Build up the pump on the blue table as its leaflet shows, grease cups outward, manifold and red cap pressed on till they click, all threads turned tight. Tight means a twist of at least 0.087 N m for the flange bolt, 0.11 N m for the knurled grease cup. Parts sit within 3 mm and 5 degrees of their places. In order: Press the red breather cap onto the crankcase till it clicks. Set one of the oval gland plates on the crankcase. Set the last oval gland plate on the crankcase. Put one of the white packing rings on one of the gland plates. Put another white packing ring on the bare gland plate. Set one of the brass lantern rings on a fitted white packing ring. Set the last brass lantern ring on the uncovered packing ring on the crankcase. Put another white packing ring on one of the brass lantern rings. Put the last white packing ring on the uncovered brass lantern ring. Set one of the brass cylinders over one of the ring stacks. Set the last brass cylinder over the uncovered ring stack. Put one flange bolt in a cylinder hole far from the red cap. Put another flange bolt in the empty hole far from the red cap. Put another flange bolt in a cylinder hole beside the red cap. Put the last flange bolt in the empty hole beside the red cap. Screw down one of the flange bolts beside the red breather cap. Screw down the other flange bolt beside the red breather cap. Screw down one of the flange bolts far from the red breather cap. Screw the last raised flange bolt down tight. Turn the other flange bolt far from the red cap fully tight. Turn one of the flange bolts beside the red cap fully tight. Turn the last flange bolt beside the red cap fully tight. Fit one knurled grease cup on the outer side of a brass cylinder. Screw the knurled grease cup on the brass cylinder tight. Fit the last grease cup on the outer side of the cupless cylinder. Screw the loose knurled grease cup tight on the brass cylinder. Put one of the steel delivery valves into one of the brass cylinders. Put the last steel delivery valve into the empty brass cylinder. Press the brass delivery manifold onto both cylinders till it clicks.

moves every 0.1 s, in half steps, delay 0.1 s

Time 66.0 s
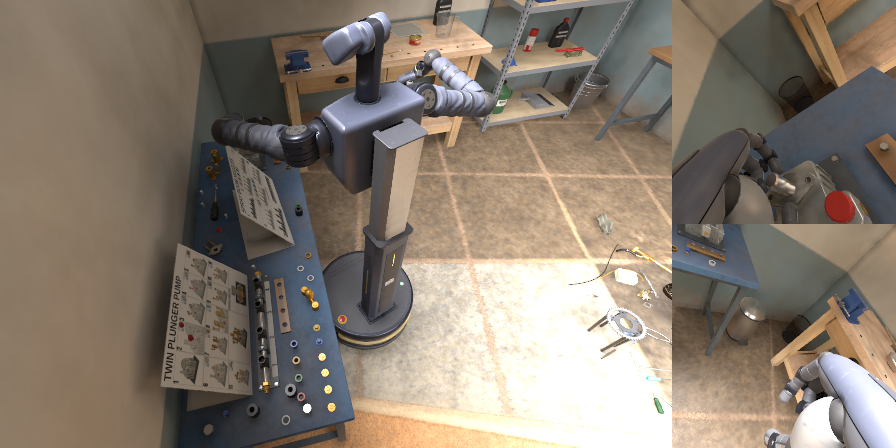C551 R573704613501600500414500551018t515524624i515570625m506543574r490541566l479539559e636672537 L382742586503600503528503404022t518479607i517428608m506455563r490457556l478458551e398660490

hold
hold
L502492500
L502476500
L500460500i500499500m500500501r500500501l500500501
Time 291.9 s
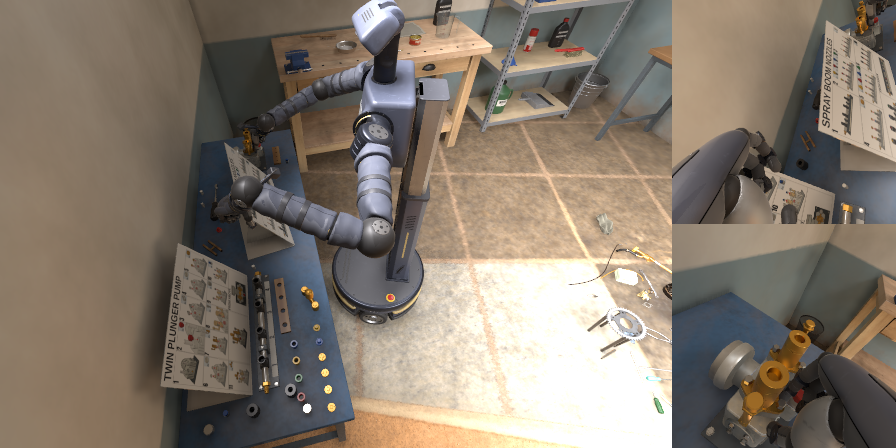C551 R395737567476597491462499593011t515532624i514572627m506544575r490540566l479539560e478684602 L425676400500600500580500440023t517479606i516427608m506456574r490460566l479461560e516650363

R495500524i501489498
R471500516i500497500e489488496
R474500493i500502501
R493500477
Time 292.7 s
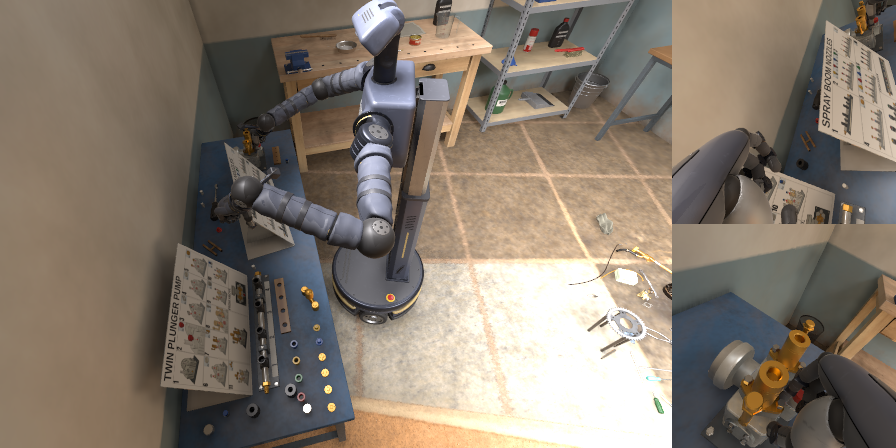C551 R395737567476597491463499593011t515532624i515572627m506544575r490540566l479539560e478684602 L425676400500600500580500440023t517479606i516427608m506456574r490460566l479461560e516650363

R493500524i501489498
R471500516i500497499
R476500493i500502500
R495500475
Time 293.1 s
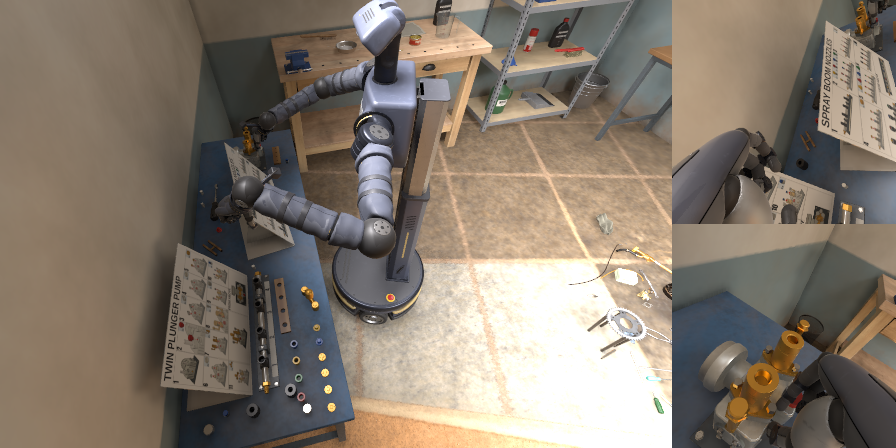C551 R393737571476597490462500593005t515531624i516560625m506544575r490540566l479539560e478683601 L426676400500600500580500440023t517479606i516427608m506456574r490460566l479461560e516650363

R513498473i500502501
R523500481e503498504
R525502501i500492499
R521502520i501488498
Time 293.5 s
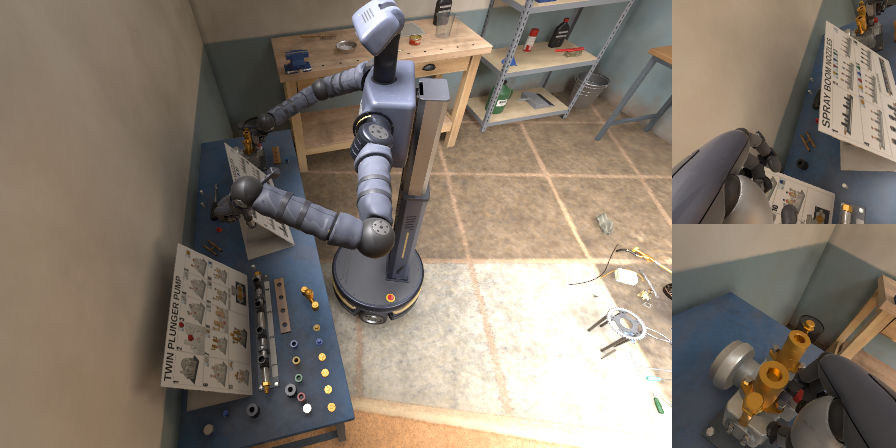C551 R395737567476597491462499593011t515532624i515572627m506544575r490540566l479539560e478683602 L425676400500600500580500440023t517479606i516427608m506456574r490460566l479461560e516650363

R495500524i501489497
R471500516i500496499
R474500493i500501500
R495500476
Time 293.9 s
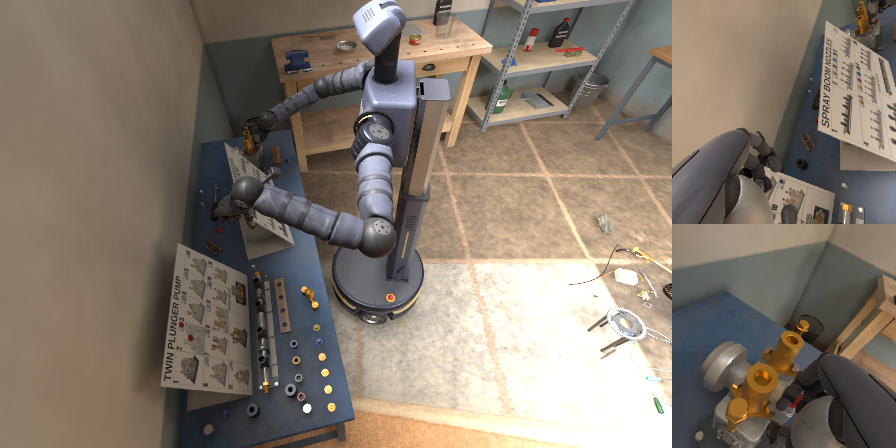C551 R393737571476597490462500593005t515531624i516560625m506544575r490540566l479539560e477683601 L426676400500600500580500440023t517479606i516427608m506456574r490460566l479461560e517650363

R513500473i500502500
R522500479
R527502501i500493499
R521502520i501488498
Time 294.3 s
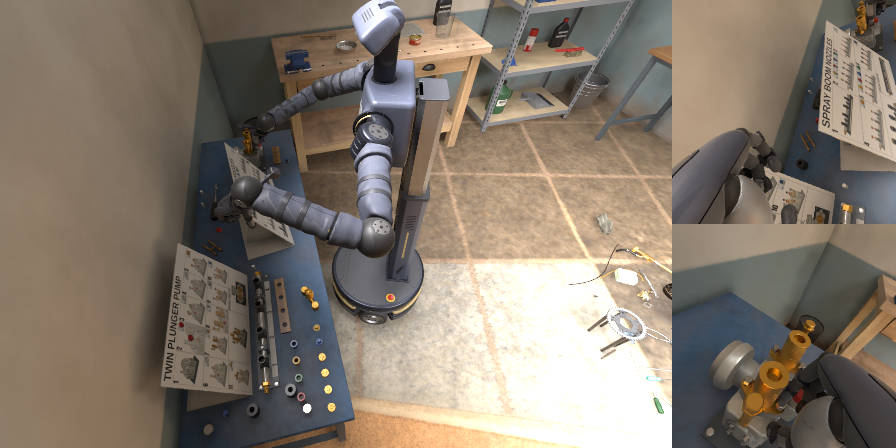C551 R395737567476597491462499593011t515532624i515572627m506544575r490540566l479539560e478684602 L425676400500600500580500440023t517479606i516427608m506456574r490460566l479461560e516650363

R495500524i501489498
R471500516i500497499e489488496
R474500493i500501500
R493498477
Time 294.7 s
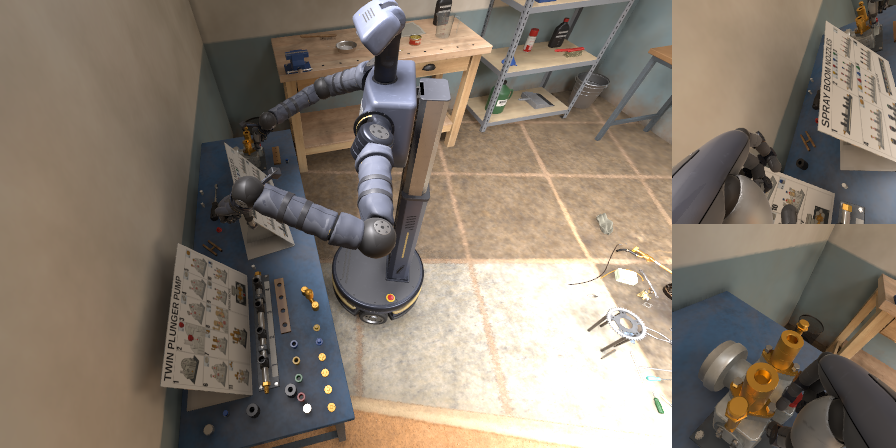C551 R393737571476596490462500593005t515531624i516560625m506544575r490540566l479539560e477683602 L426676400500600500580500440023t517479606i516427608m506456574r490460566l479461560e517650363

R515500472i500502501
R525500481i500498500
R525502501i500492499
R518502519i501488498
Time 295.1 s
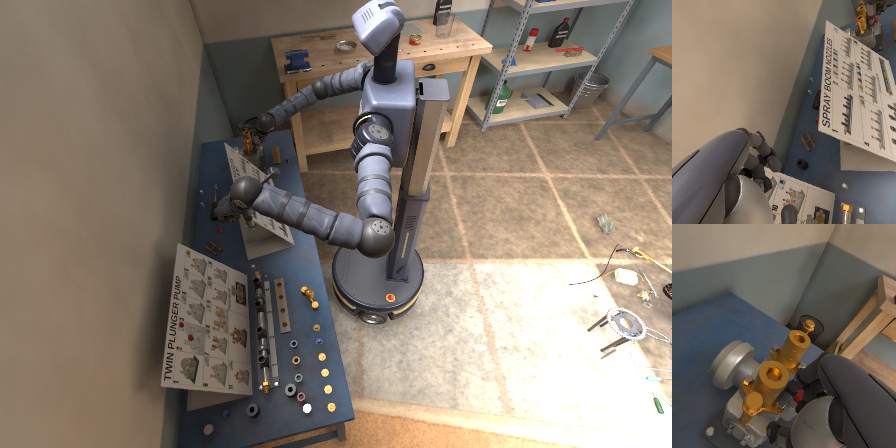C551 R396737567476597491462500593011t515532624i515571627m506544575r490540566l479539560e478684602 L425676400500600500580500440023t517479606i516427608m506456574r490460566l479461560e516650363

R493500524i501489498
R471500520i500497499
R473500510i500501500
Ri500503500
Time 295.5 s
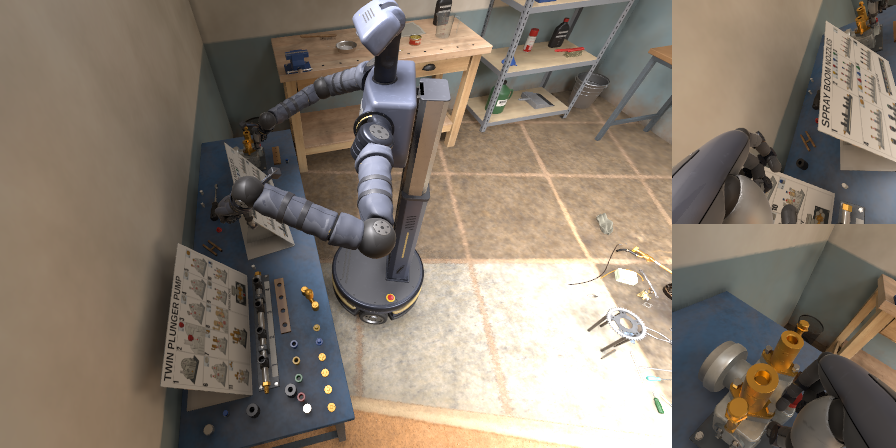C551 R393737571476597490462500593005t515531624i516559625m506544575r490540566l479539560e478683602 L426676400500600500580500440023t517479606i516427608m506456574r490460566l479461560e516650363

hold
hold
hold
hold
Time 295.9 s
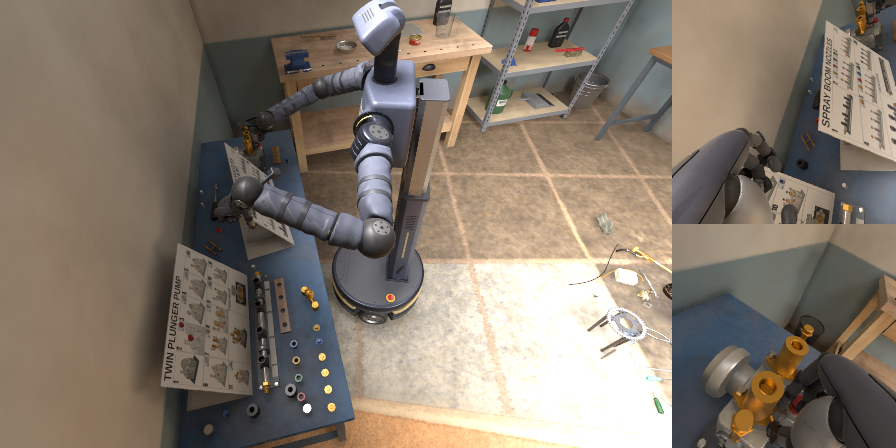C551 R393737571476597490462500593006t515532624i516562625m506544575r490540566l479539560e478683602 L426676400500600500580500440023t517479606i516427608m506456574r490460566l479461560e516650363

hold
R500502500
hold
hold
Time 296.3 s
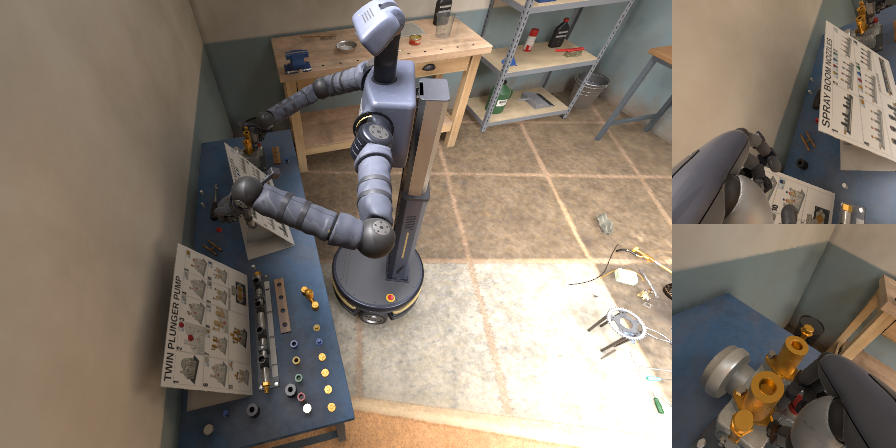C551 R393738571476597490462500593006t515532624i516562625m506544575r490540566l479539560e478683602 L426676400500600500580500440023t517479606i516427608m506456574r490460566l479461560e516650363

hold
R503500485
R506500472
R512500471e494500493
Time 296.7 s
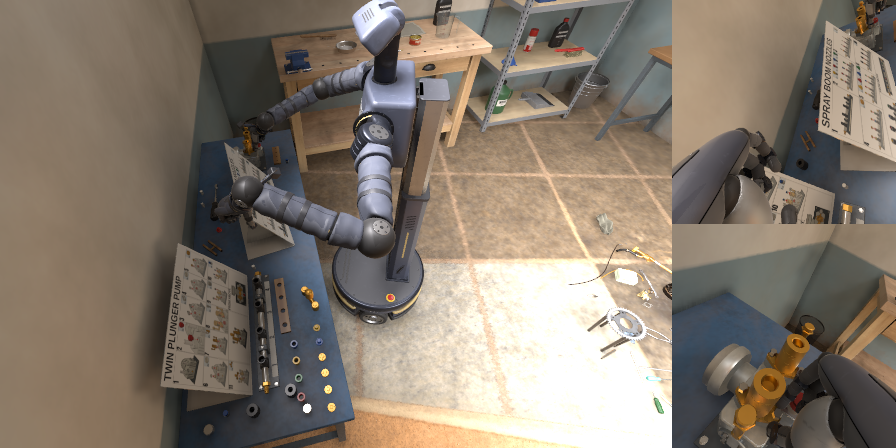C551 R393737569476597491462500593008t515532624i515565626m506544575r490540566l479539560e477684601 L426676400500600500580500440023t517479606i516427608m506456574r490460566l479461560e516650363

R520500479
R525502501i500492499
R518502519i501488498
R493500524i501490499
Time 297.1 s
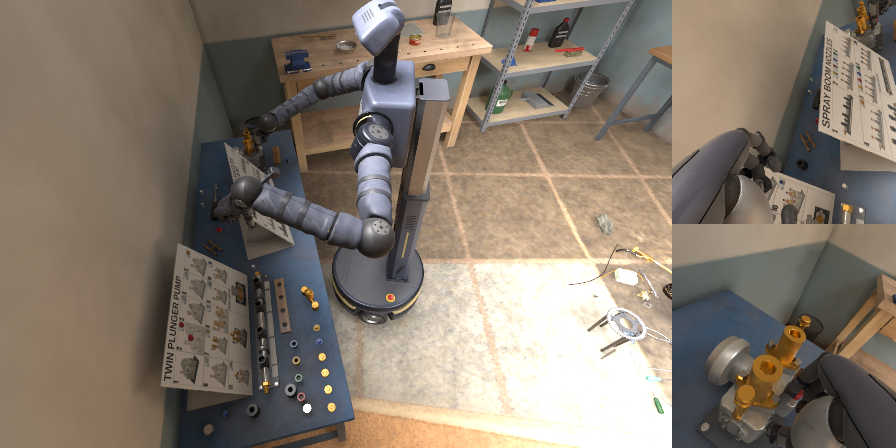C551 R397738569476597490462500593006t515531624i515562625m506544575r490540566l479539560e479684603 L426676400500600500580500440023t517479606i516427608m506456574r490460566l479461560e516650363

R471500516i500498500
R474500493i500502500
R495500475
R513500473i500502500
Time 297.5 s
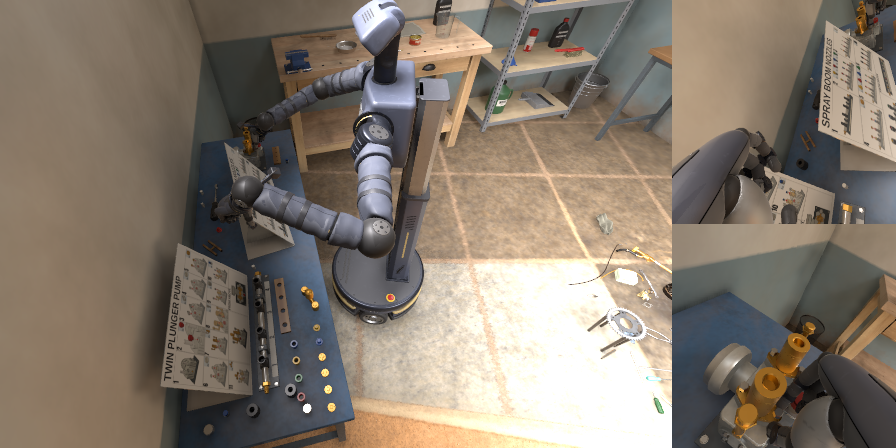C551 R393738569476597490462500593008t515531624i515565626m506544575r490540566l479539560e477684601 L425676400500600500580500440023t517479606i516427608m506456574r490460566l479461560e516650363

R523500481
R525502501i500493499
R518502519i501488498e515492523
R493500524i501490498
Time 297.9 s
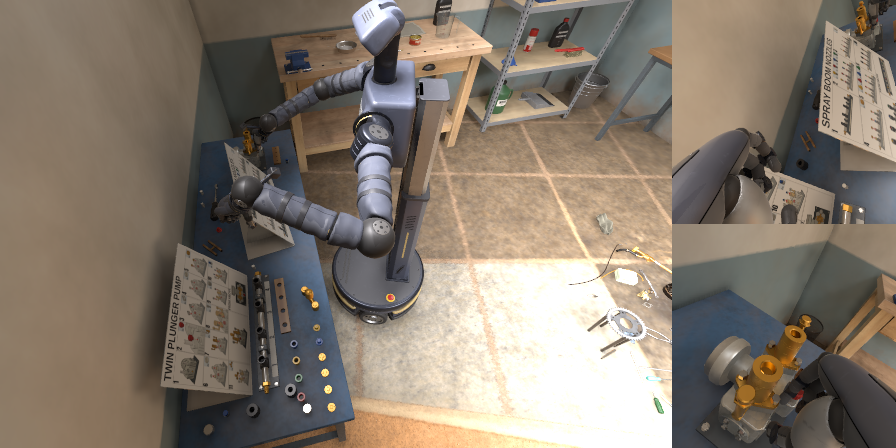C551 R397738569476597490462500593007t515531624i515563626m506544575r490540566l479539560e479684603 L426676400500600500580500440023t517479606i516427608m506456574r490460566l479461560e516650363

R471498518i500497499
R476500493i500501500
R495500475i500503501
R513500473
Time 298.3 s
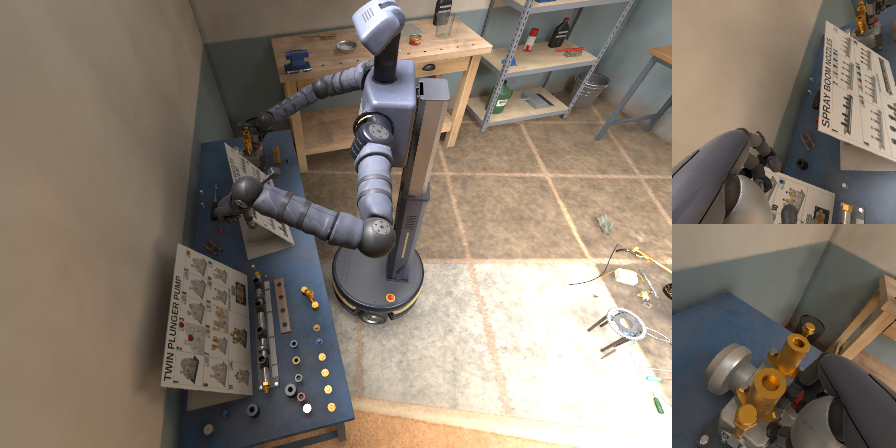C551 R393738569476597490462500593008t515531624i515565626m506544575r490540566l479539560e477683601 L425676400500600500580500440023t517479606i516427608m506456574r490460566l479461560e517650363

R523500481
R525502501i500492499
R520502518i501488498
R495500524i501489498
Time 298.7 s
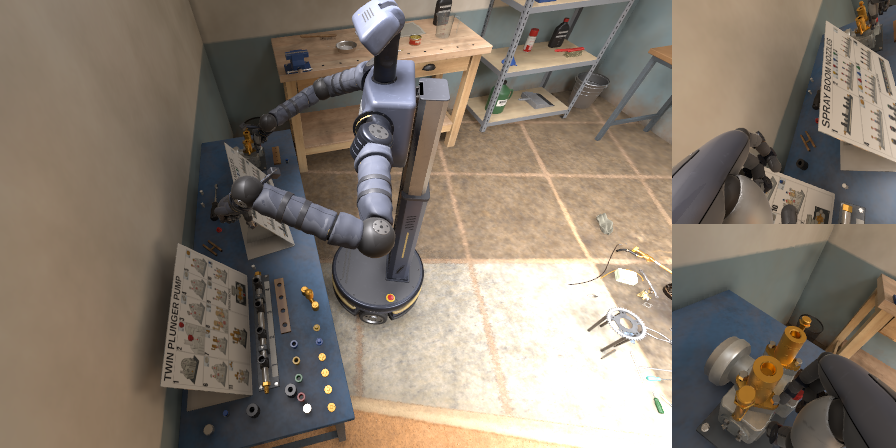C551 R397738569476597490462500593007t515531624i515563626m506544575r490540566l479539560e479684603 L426676400500600500580500440023t517479606i516427608m506456574r490460566l479461560e516650363

R471500518i500497499
R474500493i500502500
R495500475e487496486
R513500473i500502500
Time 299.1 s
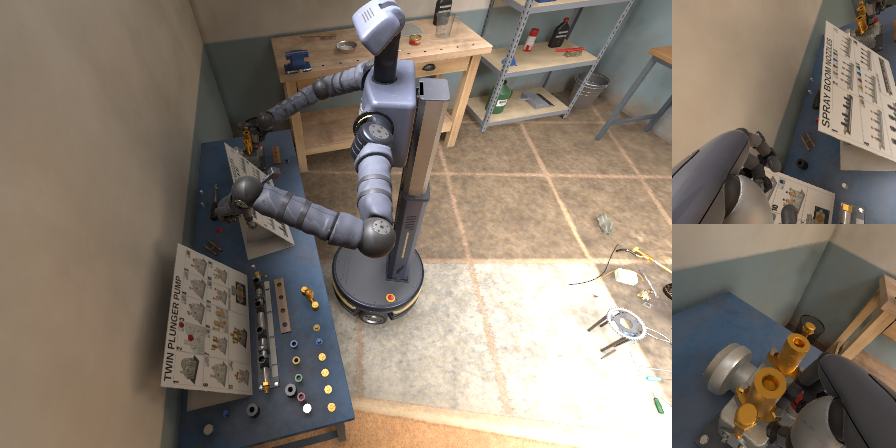C551 R393738569476597490462500593008t515531624i515565626m506544575r490540566l479539560e477683601 L425676400500600500580500440023t517479606i516427608m506456574r490460566l479461560e516650363

R523500481
R525502501i500492499
R520502518i501488498
R495500524i501489498
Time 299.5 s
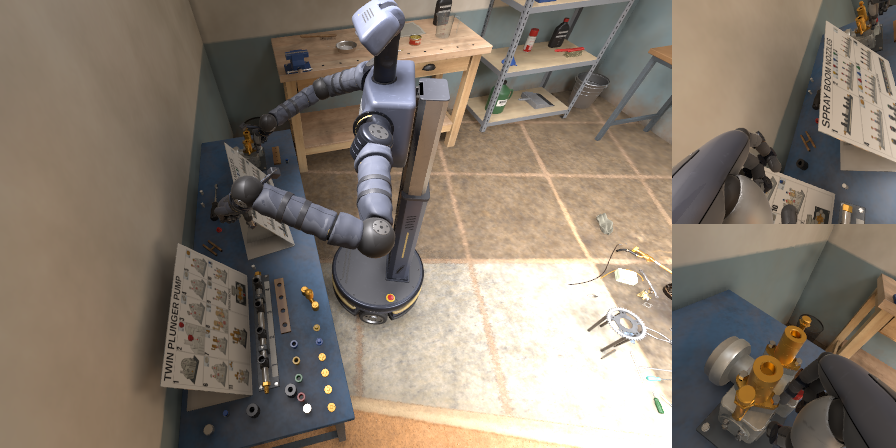C551 R397738569476597490462500593007t515531624i515563626m506544575r490540566l479539560e479684603 L426676400500600500580500440023t517479606i516427608m506456574r490460566l479461560e516650363

R471500518i500497499
R474500493i500502500
R495500475
R513500473
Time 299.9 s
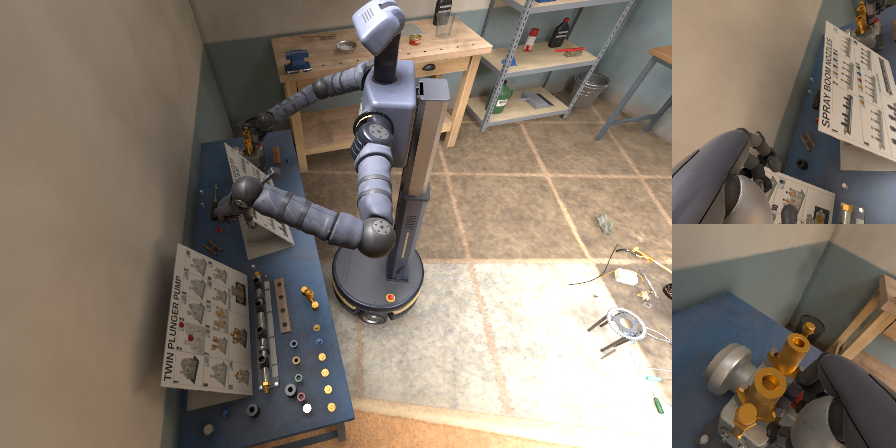C551 R393738569476597490462500593008t515531624i515565626m506544575r490540566l479539560e477683601 L425676400500600500580500440023t517479606i516427608m506456574r490460566l479461560e516650363

R523500481
R525502501i500492499
R518502519i501488498
R495500524i501490498e503490514
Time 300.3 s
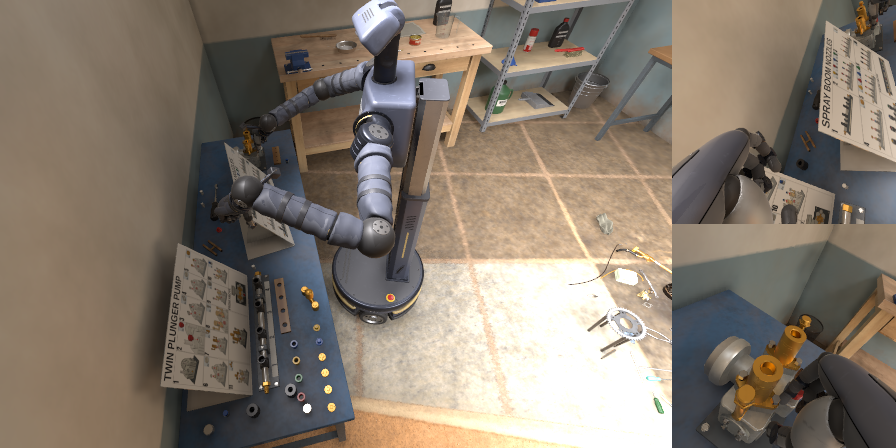C551 R397738569476597490462500593007t515531624i515563625m506544575r490540566l479539560e479684603 L426676400500600500580500440023t517479606i516427608m506456574r490460566l479461560e516650363

R473500518i500498500
R474498495i500502501
R495500475
R513500473i500501500
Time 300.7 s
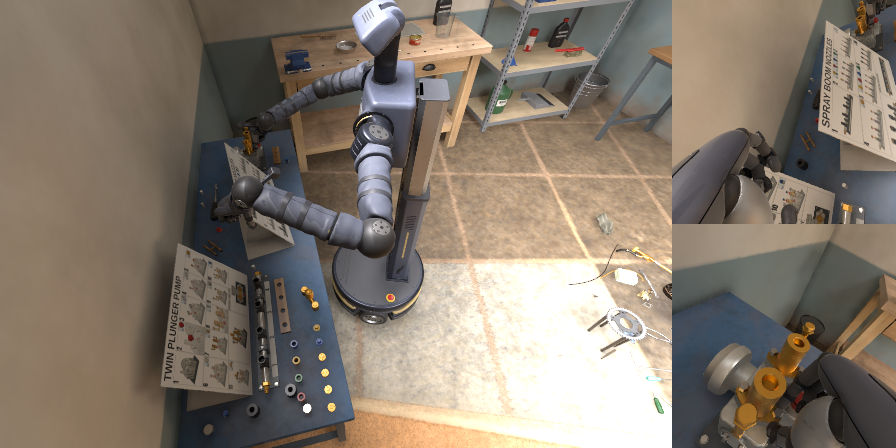C551 R393738569476597490462500593008t515531624i515564626m506544575r490540566l479539560e477683601 L425676400500600500580500440023t517479606i516427608m506456574r490460566l479461560e516650363

R522500479
R525502501i500492498
R519502521i501488497
R495500524i501490498
